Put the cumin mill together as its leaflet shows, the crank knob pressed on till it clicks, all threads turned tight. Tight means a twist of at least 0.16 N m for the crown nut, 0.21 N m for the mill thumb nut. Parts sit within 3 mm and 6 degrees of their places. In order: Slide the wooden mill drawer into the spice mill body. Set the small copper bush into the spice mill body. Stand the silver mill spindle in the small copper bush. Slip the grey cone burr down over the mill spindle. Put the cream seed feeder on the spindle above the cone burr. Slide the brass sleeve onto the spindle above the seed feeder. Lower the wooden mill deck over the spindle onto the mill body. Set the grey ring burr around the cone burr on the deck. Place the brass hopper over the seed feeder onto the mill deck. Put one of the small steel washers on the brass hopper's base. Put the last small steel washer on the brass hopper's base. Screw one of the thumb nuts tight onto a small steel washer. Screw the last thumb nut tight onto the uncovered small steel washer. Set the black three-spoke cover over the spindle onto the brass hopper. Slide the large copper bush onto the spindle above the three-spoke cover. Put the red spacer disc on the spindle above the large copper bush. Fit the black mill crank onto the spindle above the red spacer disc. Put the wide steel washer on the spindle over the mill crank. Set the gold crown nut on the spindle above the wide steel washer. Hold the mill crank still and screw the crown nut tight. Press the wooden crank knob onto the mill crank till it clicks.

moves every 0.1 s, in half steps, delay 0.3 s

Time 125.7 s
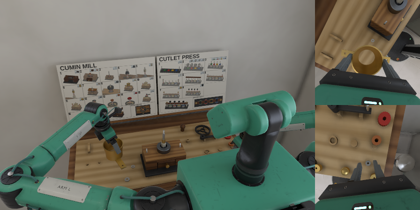C533 R602723478487597522586500552035e693639441 L453685455520597516564500423091e400642367

L590436522502454501500e536456578
L588438521500454500500e543454581
L588438523500454500500e547450578
R501498498 L588436521502454501500e557446580
L588438521502454501500e565442577
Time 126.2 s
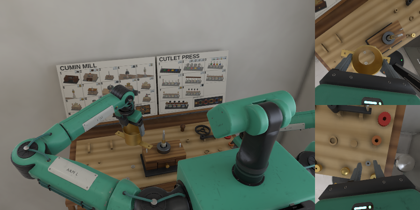C533 R602723478487597522586500552035e693639441 L477669462511597523590500456091e408631386

L588442521502452501500
L583456519502450501500
L561496513503452499500
L535540505501458498500
L511564500500474500500
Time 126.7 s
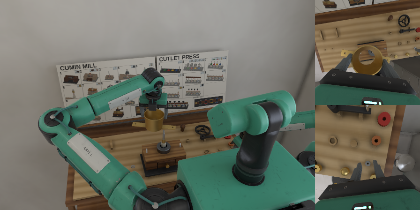C533 R602723478487597522586500552035e693638441 L500654468500597526600500498091e426616405

L499566497500490500500
L498566495
L500566496
L500564496e497530507
L500560496e498526506
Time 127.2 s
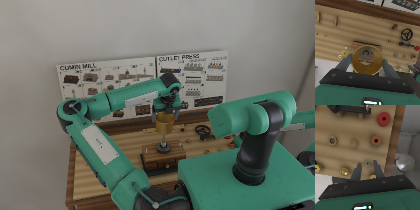C533 R602723478487597522586500552035e693638441 L507666470494597525597500524091e429620411

L498550495
L498536495
L499514497
hold
hold
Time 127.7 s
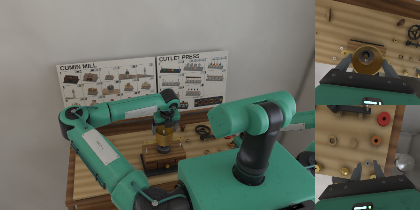C533 R602723478487597522586500552035e693639441 L507682470494597525597500523091e429626412

hold
L499496497
L497496497
hold
L497496497
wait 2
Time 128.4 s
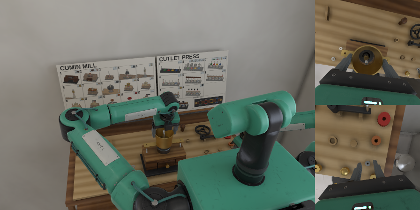C533 R602723478487597522586500552035e693639441 L507684470494597525597500523091e428628412

hold
L500498496503500499500
L498502495504500495500
L498504495
L498506495
L500508496
L501508498
